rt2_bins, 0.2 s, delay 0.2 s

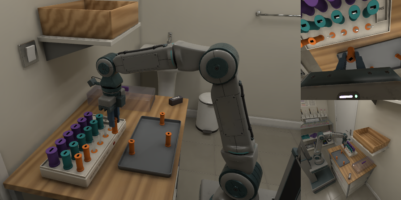R 519 -95 969, -1 0 -100, -19 -98 0, 24. Base. Camera 234 599 1450, 18 -87 -46, -98 -21 1

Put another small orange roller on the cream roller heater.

0 144 144 131 128 129 99 213 128 128 128
